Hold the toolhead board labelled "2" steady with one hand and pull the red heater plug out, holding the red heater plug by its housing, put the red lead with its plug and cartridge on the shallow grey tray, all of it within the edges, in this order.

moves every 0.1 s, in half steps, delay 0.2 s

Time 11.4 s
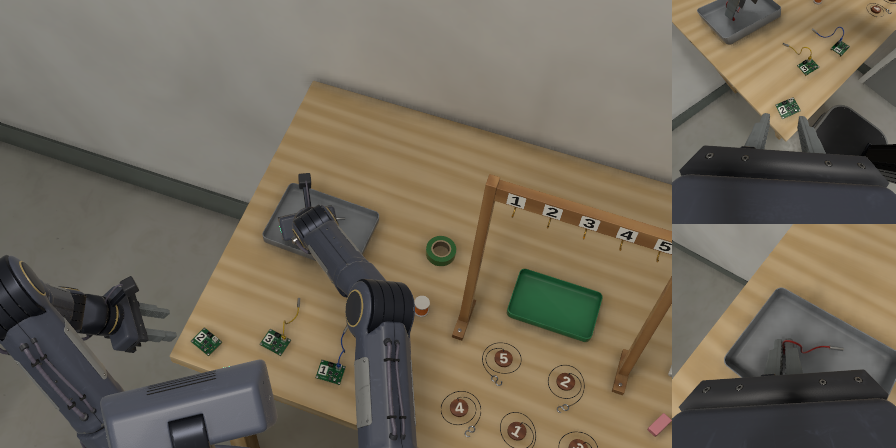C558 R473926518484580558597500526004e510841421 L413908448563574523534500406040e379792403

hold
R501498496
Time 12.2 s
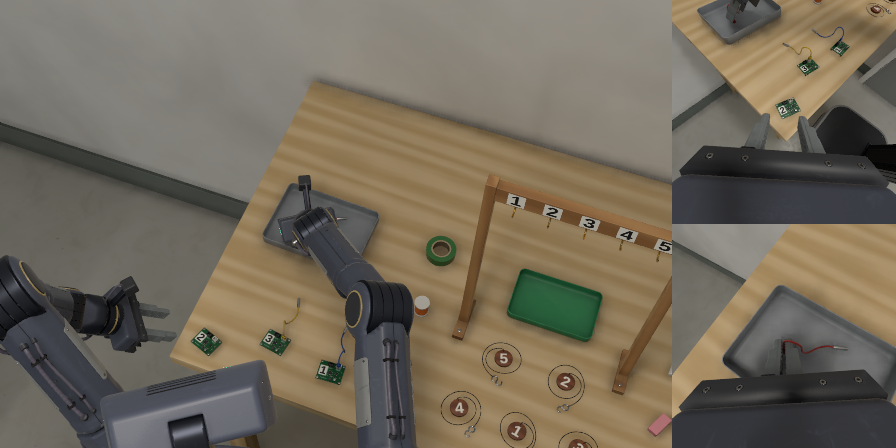C558 R473927518485580558597500525004e510841421 L413908448563574523534500406040e379792403

R502498498
hold
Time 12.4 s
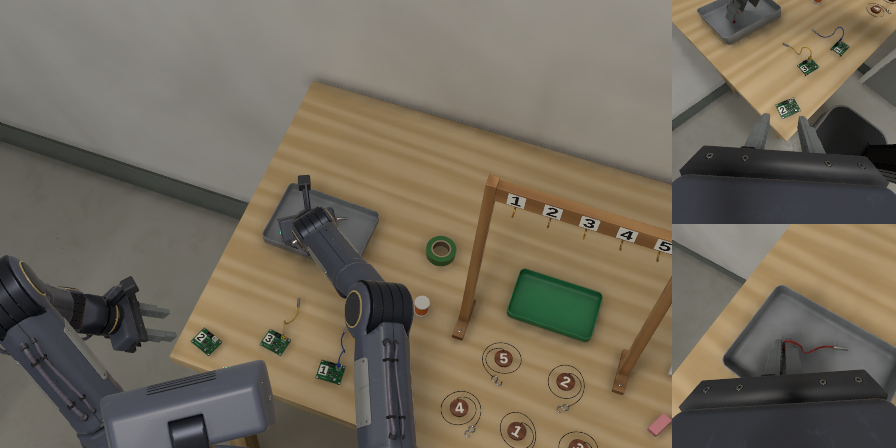C558 R473927518485580558597500526004e510842421 L413908448563574523534500406040e379792403

hold
hold
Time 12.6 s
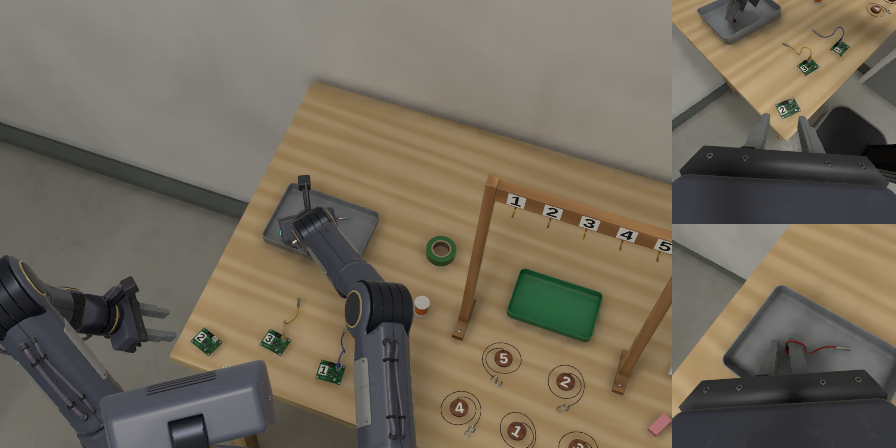C558 R473927518485580558597500526014e510842421 L413908448563574523534500406040e379792403

R503502493
R504506487
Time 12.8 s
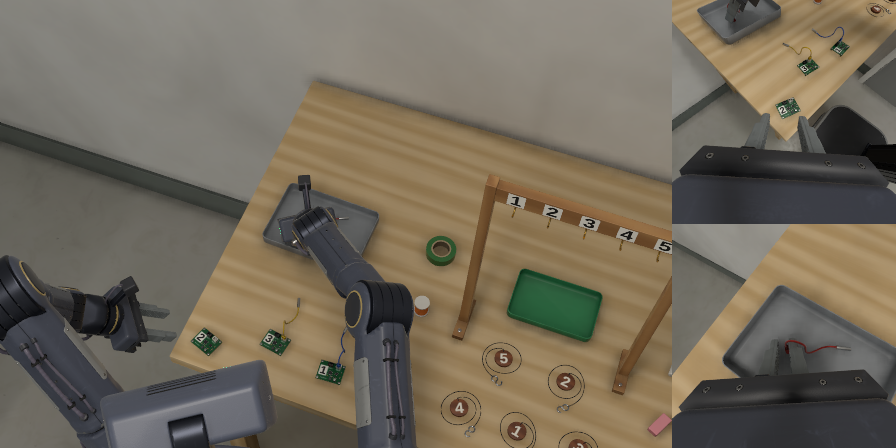C558 R473927518485580558597500526014e510842421 L413908448563574523534500406040e379792403

R505504481
R506502475
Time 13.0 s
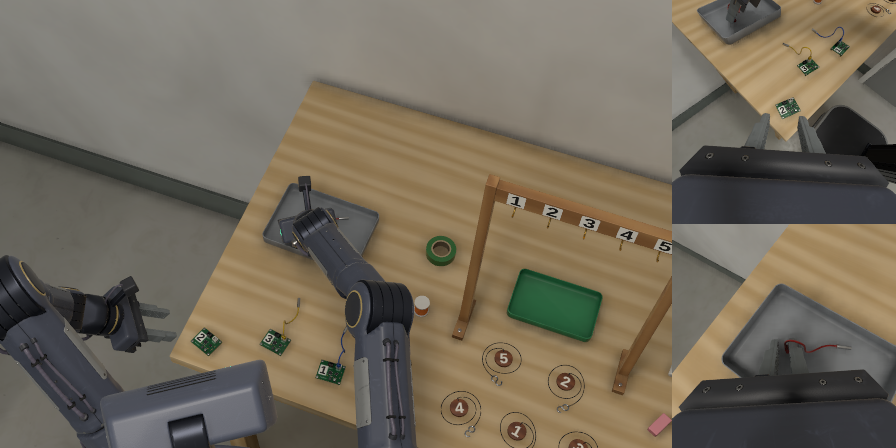C558 R473928517485580558597500525014e510841421 L413908448563574523534500406040e379792403

R507500470
R509496468
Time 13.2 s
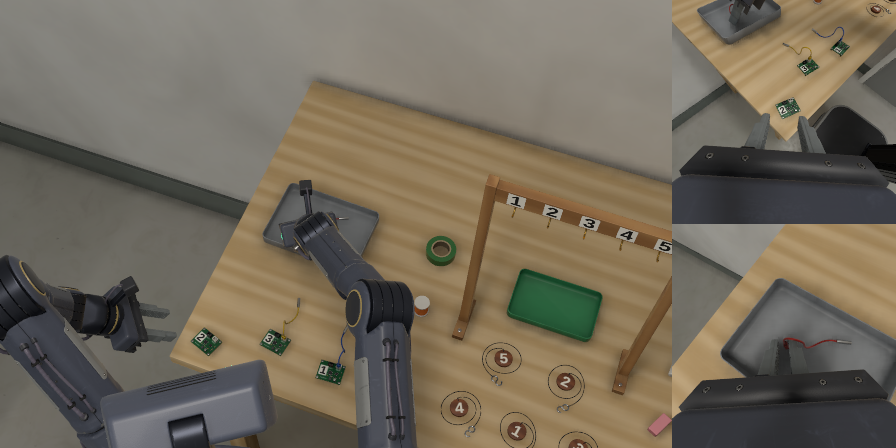C558 R474928514485580558597500525014e510838420 L413908448563574523534500406040e379792403

R506474477e494462489
R504454485500500500505e498460486
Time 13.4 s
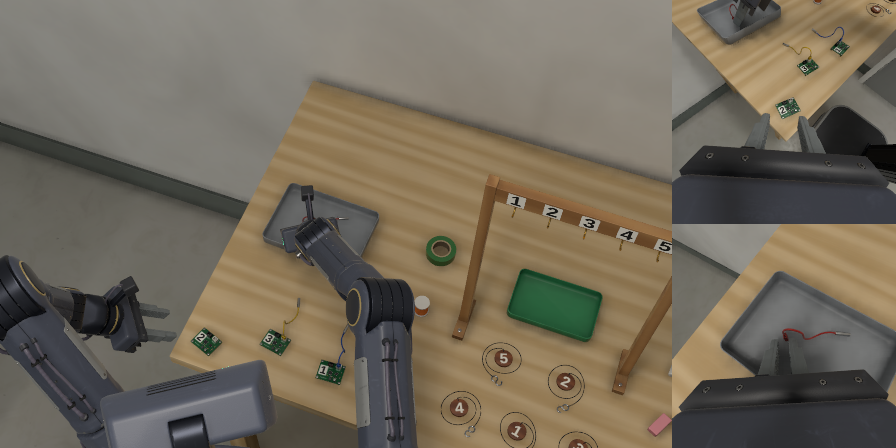C558 R475928511485580558597500525014e510835419 L413908448563574523534500406040e379792403

R504440485
R505434483500500500519
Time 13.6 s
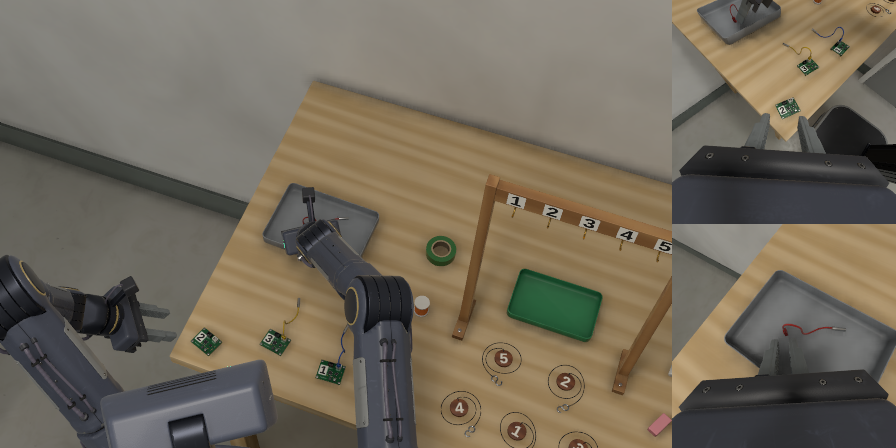C558 R475923510485580559597500525014e510830417 L413908448563574523534500406040e379792403

R506428477
R509424468500500500526
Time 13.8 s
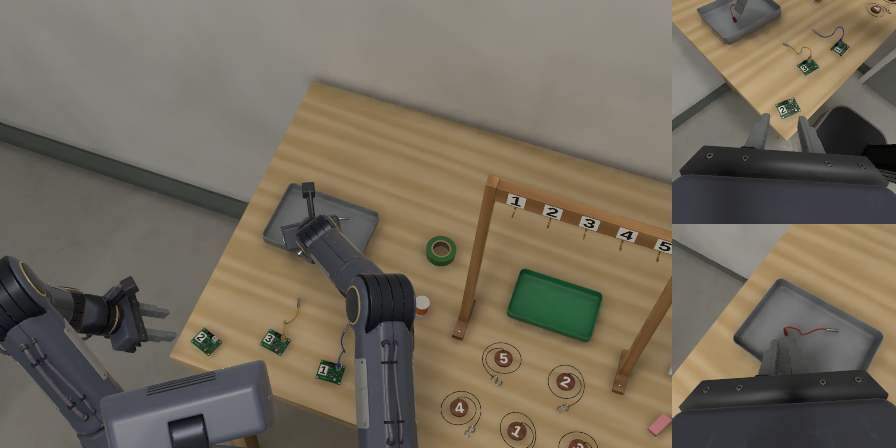C558 R476916508485580559597500525014e511824415 L413908448563574523534500406040e379792403

R509434468
R506452477
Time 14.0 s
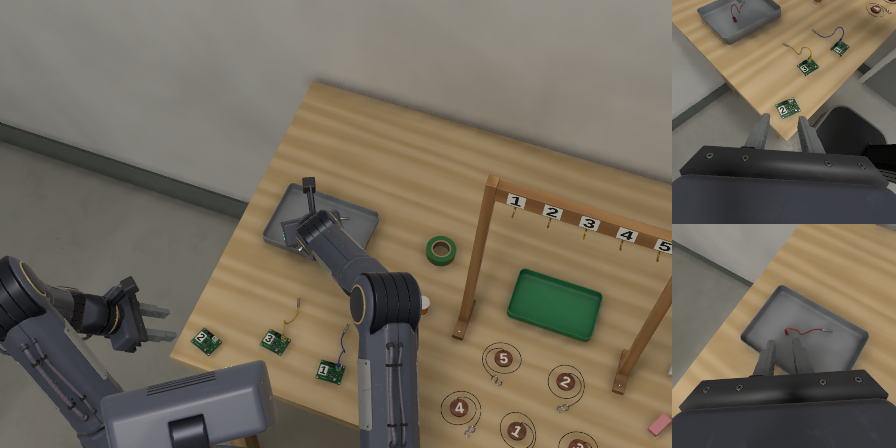C558 R477908505485579559597500525038e513817412 L413908448563574523534500406040e379792403

R502474488
L500498498
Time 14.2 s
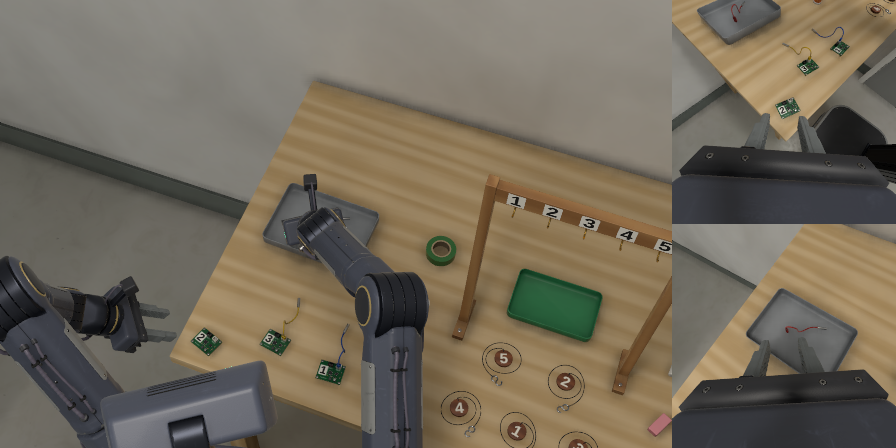C558 R477903502485580559597500525040e514813409 L413908448563574523534500406040e379792403

hold
hold
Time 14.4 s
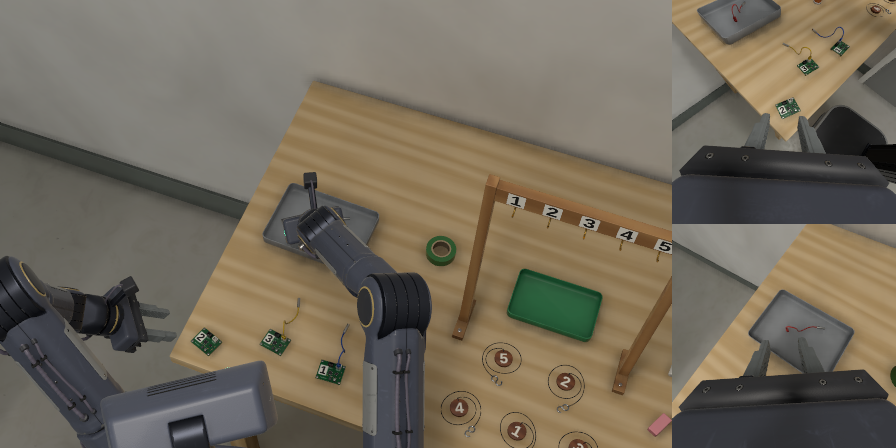C558 R477902502485580559597500525040e514812408 L413908448563574523534500406040e379792403

hold
hold
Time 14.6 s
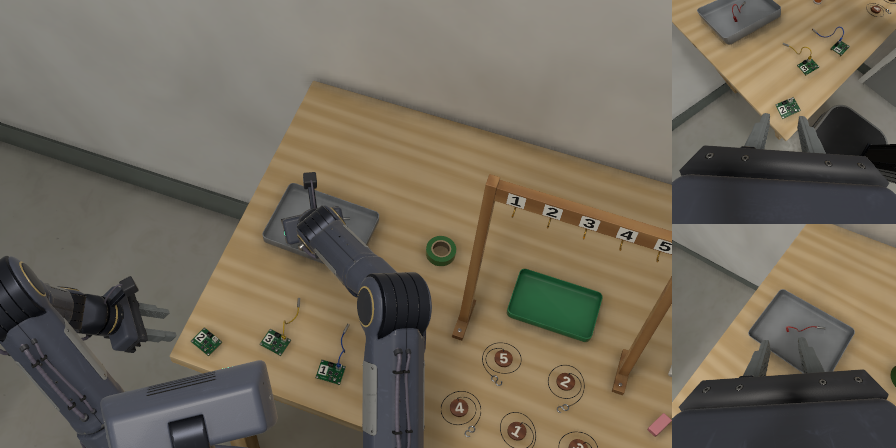C558 R477902502485580558597500525040e514812408 L413908448563574523534500406040e379792403

hold
hold
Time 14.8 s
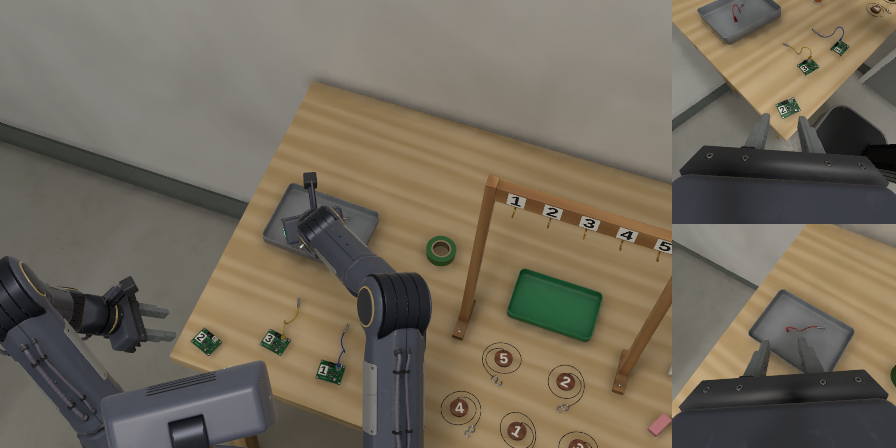C558 R477902502485580558597500525040e515812408 L413908448563574523534500406040e379792403

hold
hold
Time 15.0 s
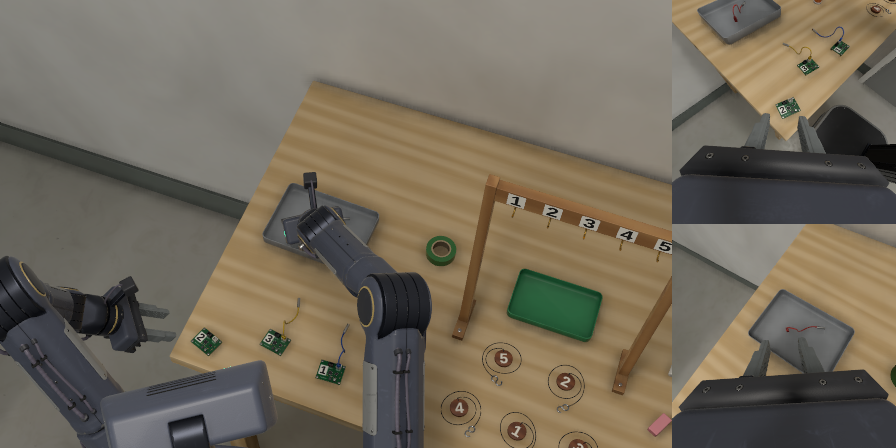C558 R477902502485580558597500525040e515812408 L413908448563574523534500406040e379792403

hold
hold
